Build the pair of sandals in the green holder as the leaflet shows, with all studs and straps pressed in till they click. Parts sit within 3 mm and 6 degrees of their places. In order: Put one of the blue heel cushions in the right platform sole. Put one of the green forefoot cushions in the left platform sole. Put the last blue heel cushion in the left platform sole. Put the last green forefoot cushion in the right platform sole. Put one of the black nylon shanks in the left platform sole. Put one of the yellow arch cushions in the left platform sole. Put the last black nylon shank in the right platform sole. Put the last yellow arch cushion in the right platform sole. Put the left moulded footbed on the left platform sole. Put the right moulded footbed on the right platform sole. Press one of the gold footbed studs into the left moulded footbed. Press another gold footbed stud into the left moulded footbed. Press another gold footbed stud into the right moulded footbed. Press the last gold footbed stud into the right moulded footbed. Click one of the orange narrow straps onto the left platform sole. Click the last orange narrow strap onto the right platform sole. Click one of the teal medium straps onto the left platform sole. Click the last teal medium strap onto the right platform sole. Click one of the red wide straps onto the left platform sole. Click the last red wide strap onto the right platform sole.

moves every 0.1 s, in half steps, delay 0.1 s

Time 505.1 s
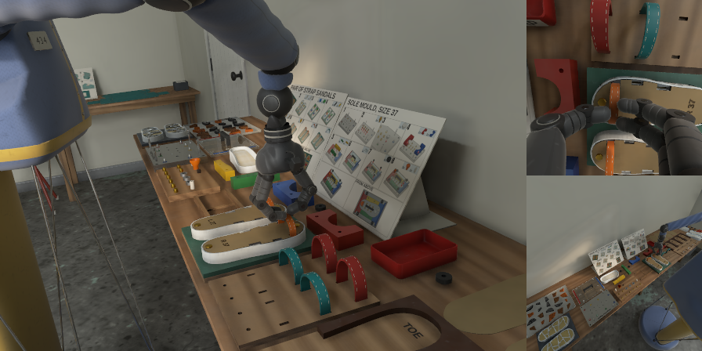C518 R503603490501600501406501466008t500484659i515514660m485514660e474477394

R496504503m500488494
R496506503
R498508502
R498510502
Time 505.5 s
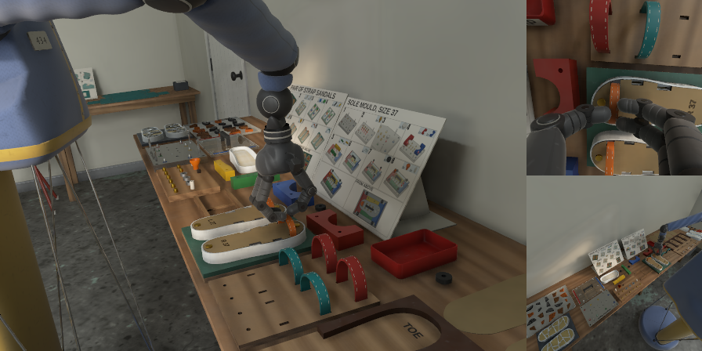C518 R503604490501600501406501466008t500484658i515514660m485514660e474478394

R498514502
R498516502
R498520500
R498520500
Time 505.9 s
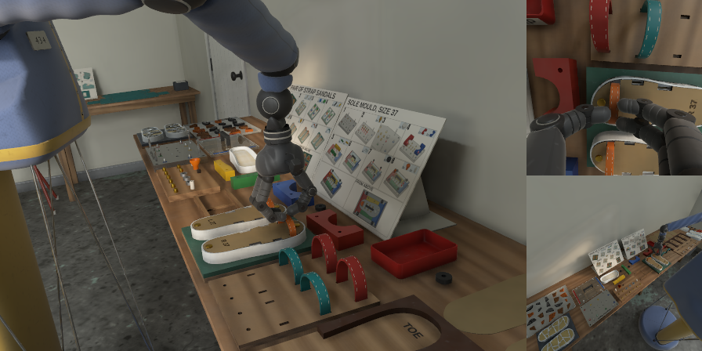C518 R503604491501600501406501466008t500484658i515514660m485514660e474478395

R498498502
hold
hold
hold
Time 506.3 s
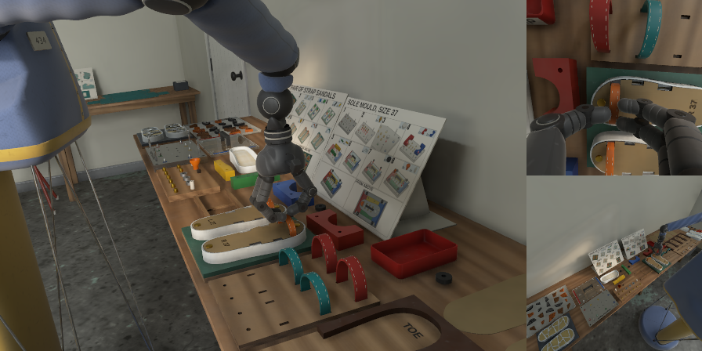C518 R503604491501600501406501466008t500484658i515514660m485514661e474478395

hold
hold
R498498502
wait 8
Rt500507497i500494497m500494497
Rt500501500i500499500m500499500
R498498500t500498500i500502500m500502500
Rt500497500i500503500m500503500
Rt500495500i500505500m500505500
hold
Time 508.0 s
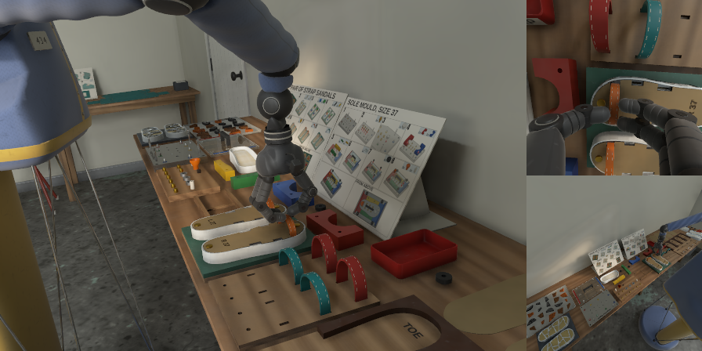C518 R503604490501600501406501466012t500482658i515516660m485516661e474478394

Rt500498500i500503500m500503500
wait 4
Rm500500499
hold
hold
hold
R498482502t500497501i500503500m500504500
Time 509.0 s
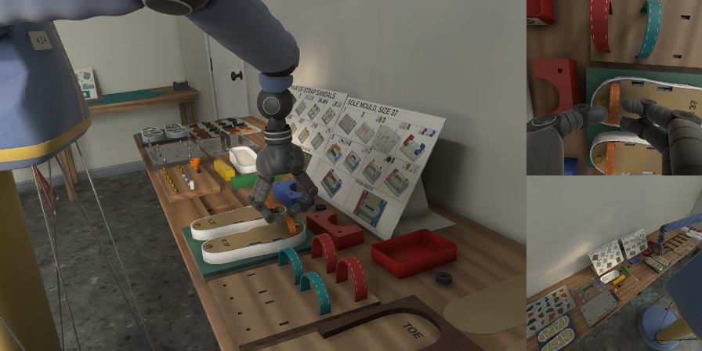C518 R503604490501600501406501466018t500479658i515520660m485519660e474478394

R498468498
R497468474i500503500
R496480444
R496490415
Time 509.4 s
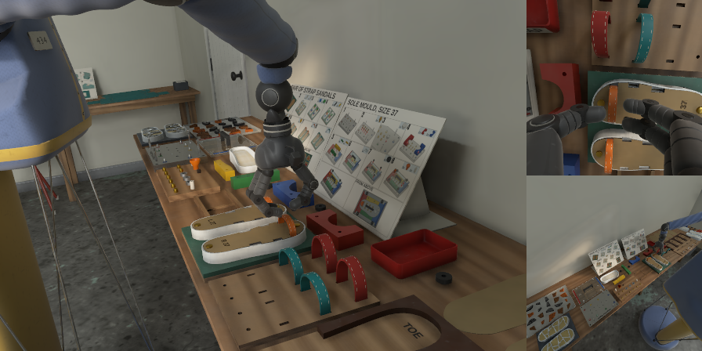C518 R503599487501600501406501466024t500476659i515522660m485523660e473476392

R498494403498502502500e444494427
R500496400e443494431
R499496407498500500500e444492437
R498498423
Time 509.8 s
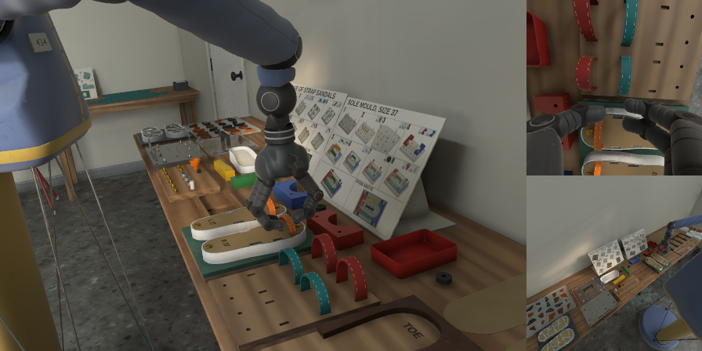C518 R503598466500600501406500466025t500476659i515523660m485523660e461474377

R498500443
R498508470
R498514490
R498510500
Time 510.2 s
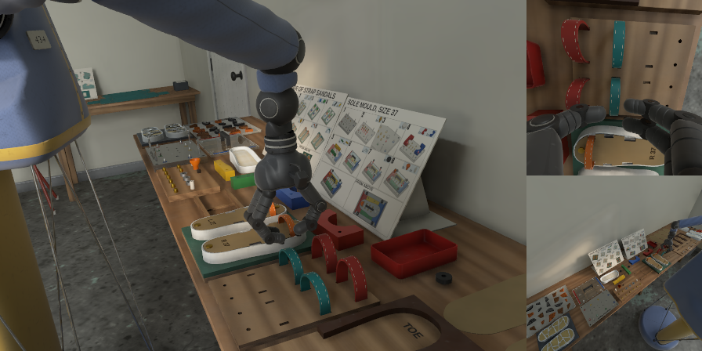C518 R503600456500600501406500466025t500476659i515523660m485523660e454474369

R498502502
hold
hold
R496508501
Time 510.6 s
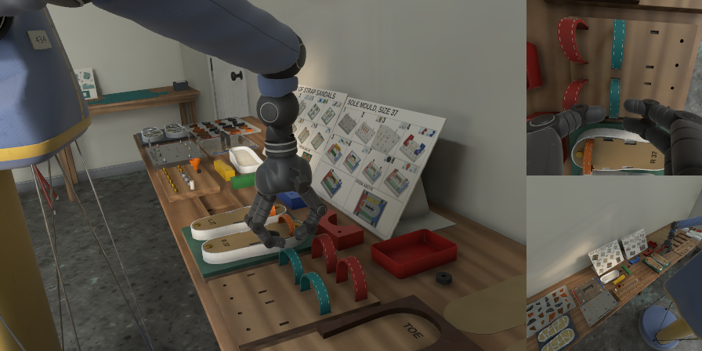C518 R503601455500600500406500466025t500476659i515523660m485523660e454475369

R496520501
R496522503
R498516502
R496512503
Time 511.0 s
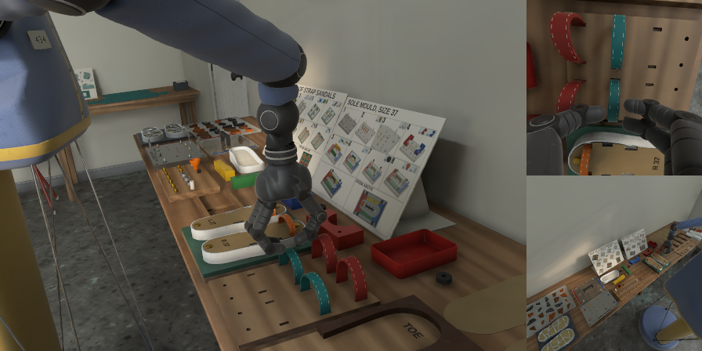C518 R503605456500600500406500466025t500476659i515523660m485523660e454477369

R496510501
hold
hold
hold
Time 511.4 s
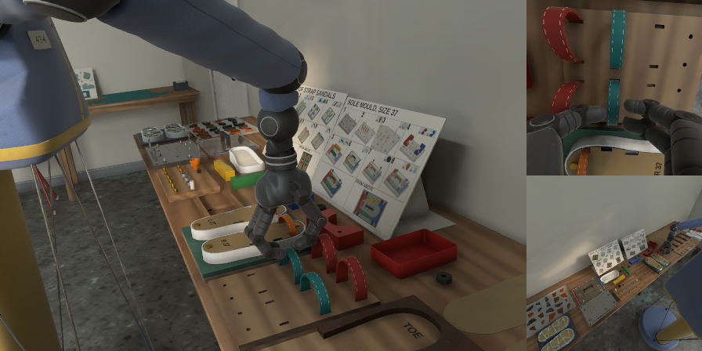C518 R503607455500600500406500466025t500476659i515523660m485523660e454478370

R500496502t500507500i500495500m500495500
hold
Ri500495500m500495500
Rt500503500i500495500m500495500
R498498502t500502500i500495500m500495500
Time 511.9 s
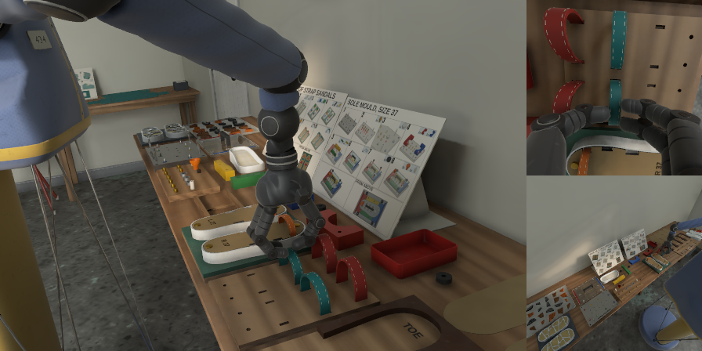C518 R503607455500600500406500466013t500483659i515518660m485518660e454478370

Rt500498500i500498500m500498500
R498498502t500502497i500498498m500498498
Rt500506495i500496497m500496497
Rt500509494i500494496m500494496
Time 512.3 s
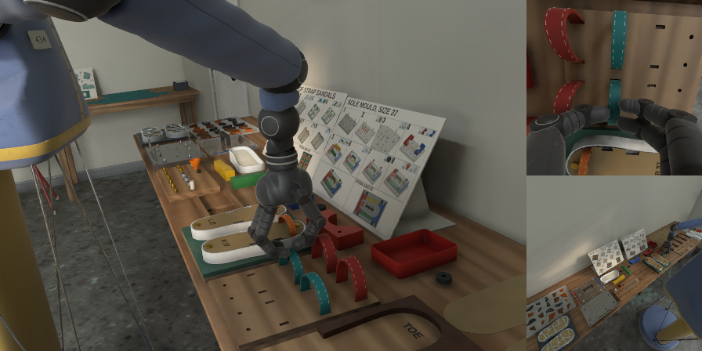C518 R503607455500600500406500466012t500482659i515516660m485516660e454478370

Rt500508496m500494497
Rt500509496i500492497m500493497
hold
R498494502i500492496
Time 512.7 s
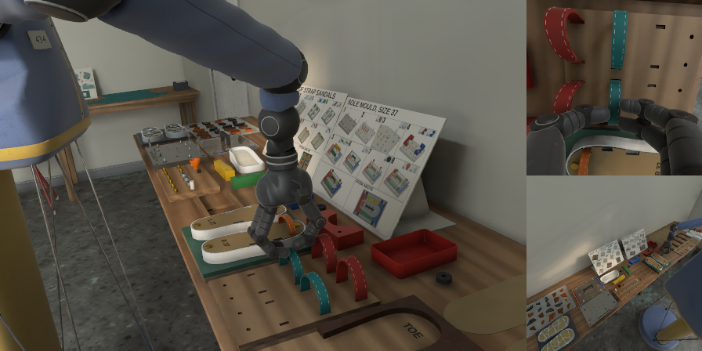C518 R503607455500600500406500466012t500482658i515516660m485517660e454478370

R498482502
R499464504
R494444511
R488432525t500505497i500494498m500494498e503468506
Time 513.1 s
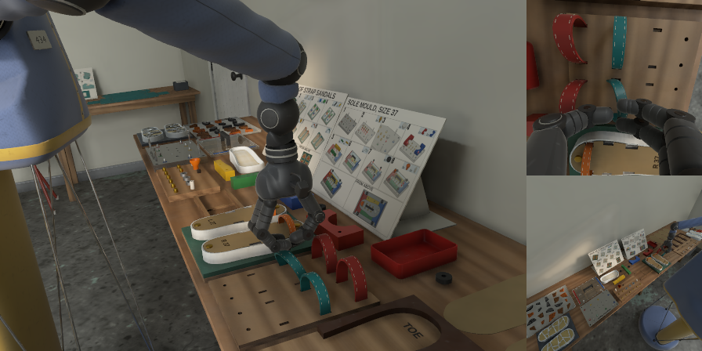C518 R503603456500600500406500466000t500489655i515511657m485512658e454477369

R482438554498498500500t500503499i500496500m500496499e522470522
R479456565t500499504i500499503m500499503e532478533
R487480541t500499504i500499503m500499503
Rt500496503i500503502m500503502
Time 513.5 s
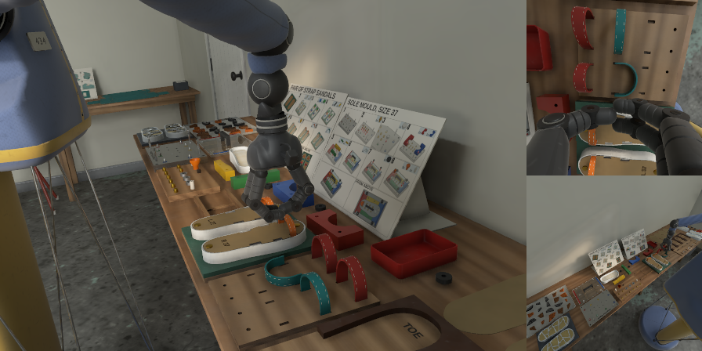C518 R500591466501600499406500465000t500491657i515507659m485508659e458470374

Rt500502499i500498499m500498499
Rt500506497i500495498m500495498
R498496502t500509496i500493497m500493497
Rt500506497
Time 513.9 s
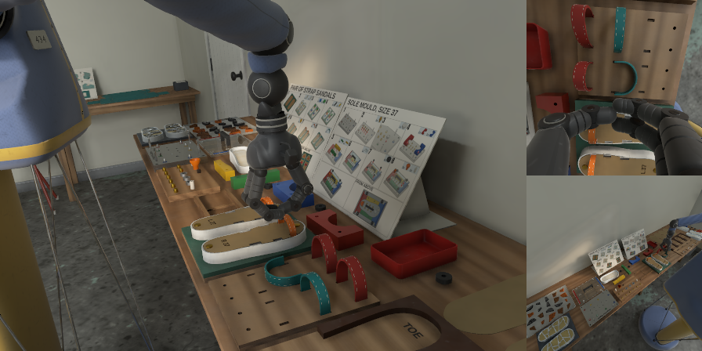C518 R500592465500600500406500465000t500493656i515506658m485506658e458470374

Rt500499503i500501503m500501503
Rt500480517i500523518m500523518
R496498501t500446525i500552524m500553524
Rt500427518i500567519m500567519
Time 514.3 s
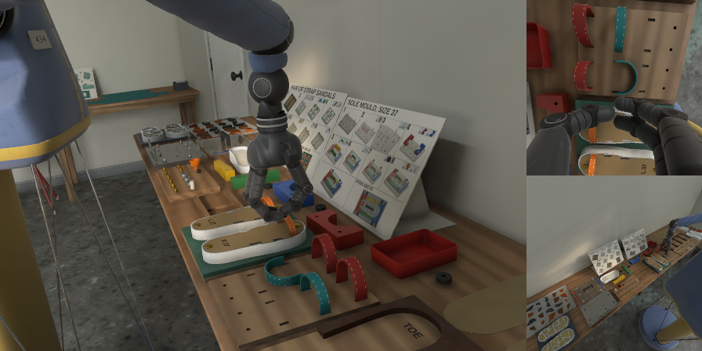C518 R500592466500600500406500465011t500484667i515516670m485517670e459470374

Rt500439505i500561503m500561503
Rt500466496i500538495m500538495
Rt500485496i500520495
Rt500492497m500508497
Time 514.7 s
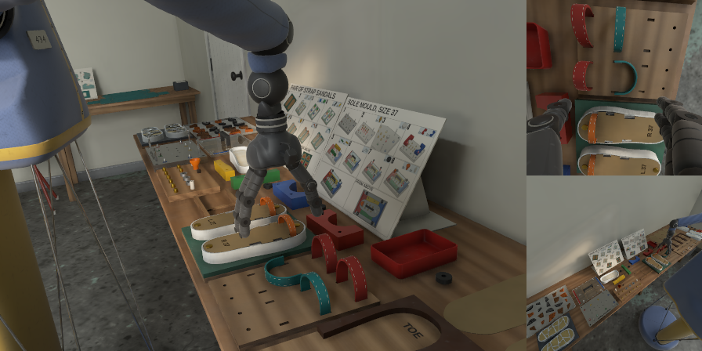C518 R500592466500600500406500465149t500414679i515585680m485586680e458470374

Rt500497499i500503499m500503499
R498496500500502498500t500504499i500494499m500495499
R496496501501508496500t500511500i500488500m500488500
R492496499503516495500t500511499i500490499
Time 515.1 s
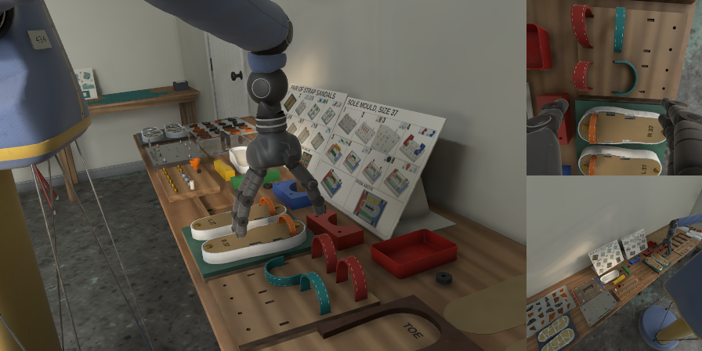C518 R500592465501600500406501467151t500413677i515586679m485586678e458470374

R489496498505524493500t500510499i500490499m500489499
R489494496508528488500t500507500i500489500m500489500
R489494494510532488500t500506500i500488500m500489500
R490496492510532488500t500506500i500488500m500488500
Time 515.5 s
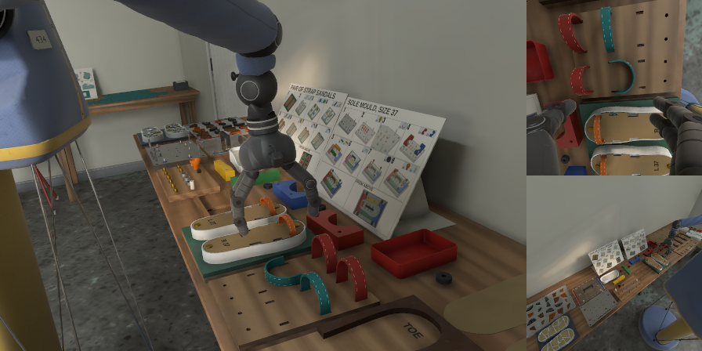C518 R498592465507600503402508484124t500425677i515572678m485571678e454472369

R491498494510532490500t500506500i500489500m500489500
R491498494512534490500t500507500i500495500m500495500
R492500491512534490500t500508500i500496500m500496500e454514462
R492500491512532490500t500508500e455512464
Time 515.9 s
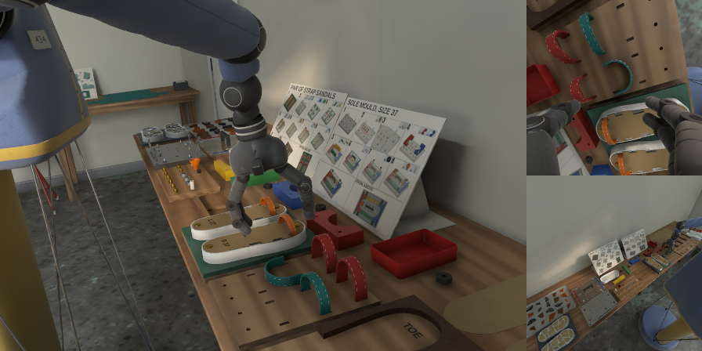C518 R497592463516598508402515510106t500433677i515561678m485561678e446475362

R494500491514532489500t500499500i500496500m500496500e450510462
R494500491515532491500t500497500i500499500m500499500e450516460
R494500491517532491500t500499500e444518464
R494502491517532491500t500505500i500497500m500498500
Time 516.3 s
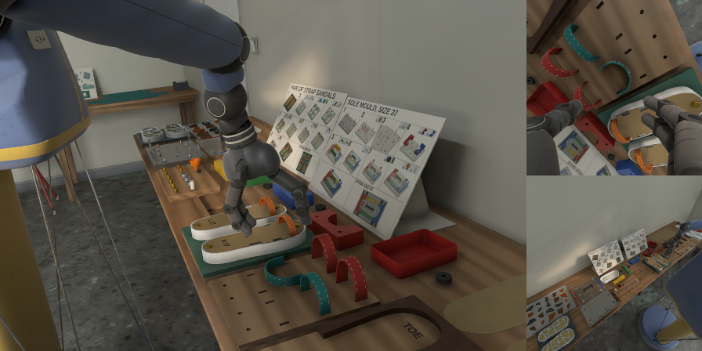C518 R496592461525596513408519535101t500434677i515558678m485558678e437477355

R494500491517532493500t500503500i500499500m500501500
R494500491519532492500t500504500i500501500
R496502491519530492500m500501500
R496502491519530492500i500501500
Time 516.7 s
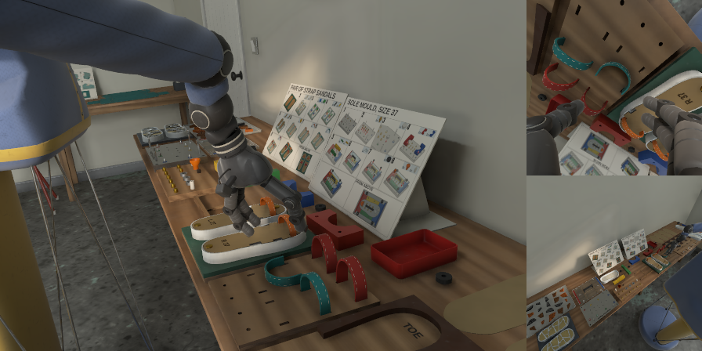C518 R496593458535592519422518560097t500439677i515558678m485558678e424481347

R496502491521530494500
R494502491521530494500
R494502491521528494500
R495504493523528494500
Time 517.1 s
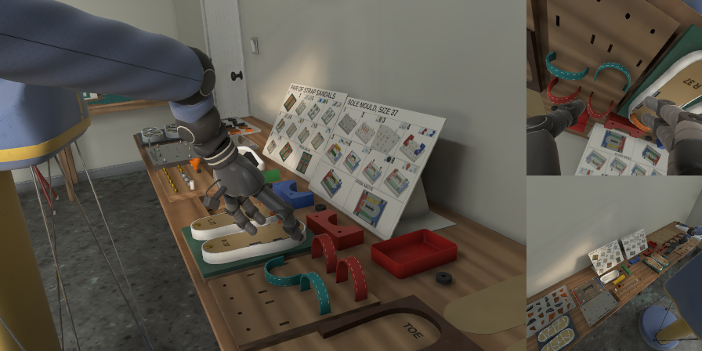C518 R496594456542588523436511576096t500440677i515558678m485558678e416484343

R495506493524528496500
R495504493524528496500
R495504495526528495500
R495510495523526494500
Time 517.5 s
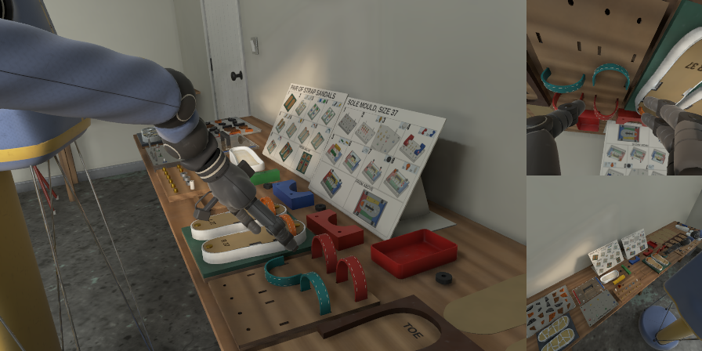C518 R495595454550582527454498589096t500440677i515558678m485558678e406486339

R497522492516522489500e463508487
R495532495511518484500
R495530497507516484500
R494524499504512489500
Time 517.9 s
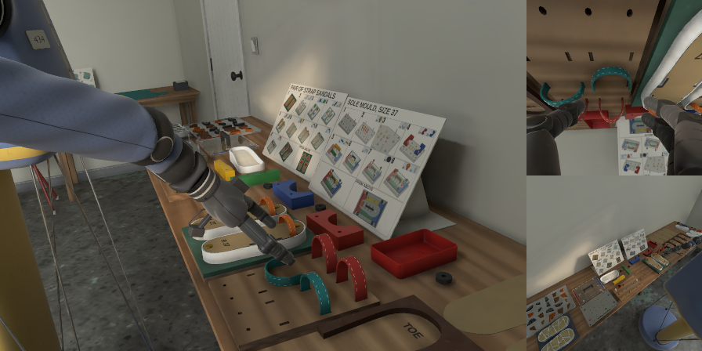C518 R495601453560575527468491594096t500440677i515558678m485558678e400489337

R496516501502508491500
R496512503503506493500
R496510503503504493500
R496508503503504493500
